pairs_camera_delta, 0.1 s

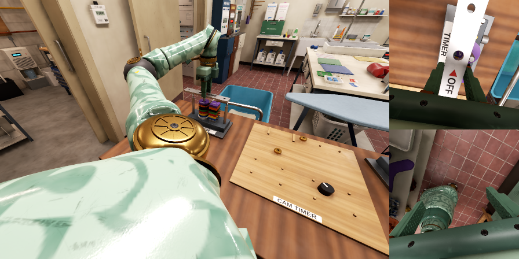R 390 437 -65, 0 78 62, 12 62 -78, 110. L 52 -167 663, 0 78 62, 51 -53 68, 35. Base. Head 83 38. Camera 477, 0 -78 -62

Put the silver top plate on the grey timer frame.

R: position x=+0 y=+0 z=+0 | L: position x=+4 y=-4 z=+2 rotation rx=+0.1 ry=+0.1 rz=+0.0 grip=-35 | base forward=+0 left=+0 turn_left=+0.0 | head pan=-0.1 tilt=+0.0
